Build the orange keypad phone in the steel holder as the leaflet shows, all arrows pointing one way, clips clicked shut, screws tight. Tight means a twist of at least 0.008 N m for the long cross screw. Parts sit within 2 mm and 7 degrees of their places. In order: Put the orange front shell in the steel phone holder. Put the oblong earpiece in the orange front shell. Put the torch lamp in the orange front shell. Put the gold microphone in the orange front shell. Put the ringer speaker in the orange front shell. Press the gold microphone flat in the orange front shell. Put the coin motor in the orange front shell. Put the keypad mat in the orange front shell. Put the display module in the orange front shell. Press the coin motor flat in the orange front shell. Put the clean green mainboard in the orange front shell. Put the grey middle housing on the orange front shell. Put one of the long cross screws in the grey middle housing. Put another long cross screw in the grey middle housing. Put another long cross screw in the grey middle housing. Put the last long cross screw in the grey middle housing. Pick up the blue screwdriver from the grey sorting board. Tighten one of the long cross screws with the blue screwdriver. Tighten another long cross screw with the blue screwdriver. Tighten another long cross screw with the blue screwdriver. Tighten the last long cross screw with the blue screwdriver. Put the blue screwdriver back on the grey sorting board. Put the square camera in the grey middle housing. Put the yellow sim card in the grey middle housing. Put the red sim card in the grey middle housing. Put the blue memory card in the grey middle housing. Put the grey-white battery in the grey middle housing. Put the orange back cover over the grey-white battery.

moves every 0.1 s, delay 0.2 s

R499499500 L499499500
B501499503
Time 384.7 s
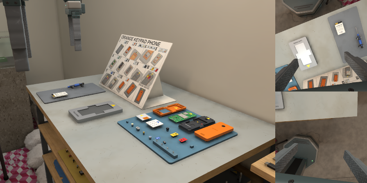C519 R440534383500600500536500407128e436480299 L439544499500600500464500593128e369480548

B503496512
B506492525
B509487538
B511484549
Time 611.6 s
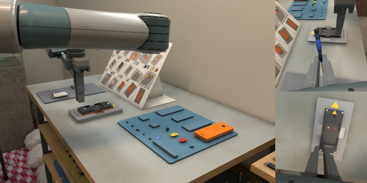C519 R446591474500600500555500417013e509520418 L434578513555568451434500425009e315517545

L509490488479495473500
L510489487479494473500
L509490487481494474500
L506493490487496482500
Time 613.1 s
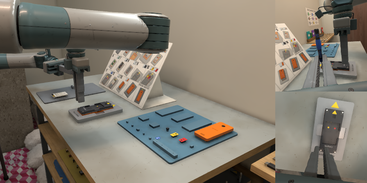C519 R446591474500600500555500417013e509520418 L440572506581509442442500418009e301564532

L504497491499499498500
R499497499 L509496485498498496500e506509495
R499487499 L508497485e507509495
R499474499500499500500 L504498492498499498500
R499459500500496500500
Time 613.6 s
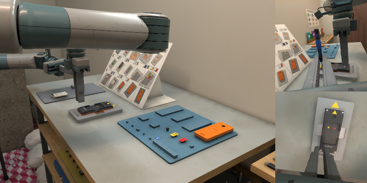C519 R446591473500600500555500417013e509520418 L442572503582506443443501418009e302566531

R499448500500494500505
R499439500500491500500
R499435499500490500503e498460501
R499432500499489500500
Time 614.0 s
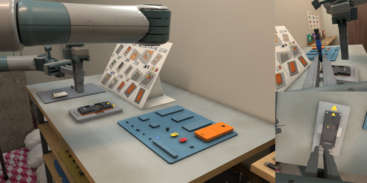C519 R446577474500600501559501420018e510511418 L443571502582505444444500417009e303567531

R499432503499489500504
R497435513499489500500
R495443525500489500503
R493459542500489500500
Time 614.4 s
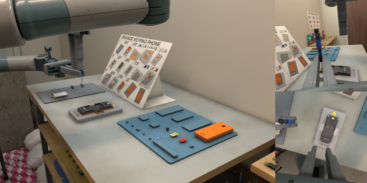C519 R446556474500600500568500427025e509500418 L443571502582505444444500417009e303567531

R491475554500489500500e476481541
R491491559500490499500e474486543
R492501554500492499500
R494512539501494499500
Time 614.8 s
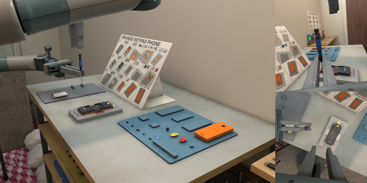C519 R443539489499600500579500438028e500489432 L443571502582505444444500417009e303567531

R497517523501497499503
R499515510
R500508502501500500500
hold
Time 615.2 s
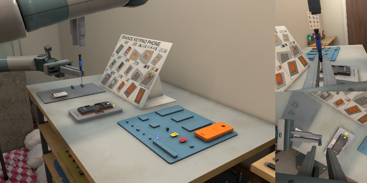C519 R441543503500600499582499443031e496491440 L443571502582505444444500417009e303567531

hold
hold
L500499499
hold
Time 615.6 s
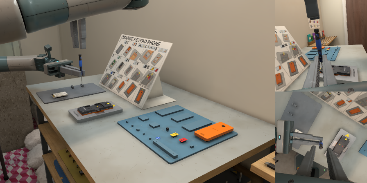C519 R441545503500600500582500443031e496492440 L443571502582505444444500417009e302567531

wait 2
R499510499
R499520500500500500497
R499530499
R500533500
R499534499
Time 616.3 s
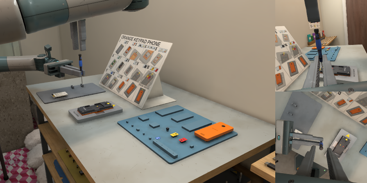C519 R441549503500600500582500443028e496495440 L443571502582505444444500417009e303567531

R499533499
R499529498
R499523499
R500514499
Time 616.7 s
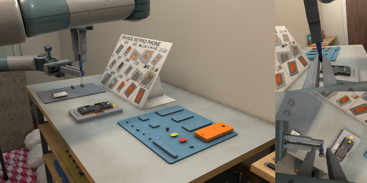C519 R441560503500600500582500443028e497501440 L443571502582505444444500417009e303567531

hold
hold
hold
R499499499500500500472
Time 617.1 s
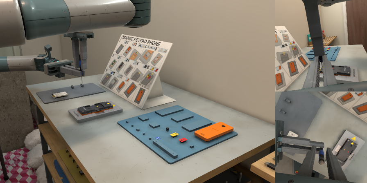C519 R441566503500600500582500443028e498505440 L443571502582505444444500417009e303567531

hold
hold
hold
hold
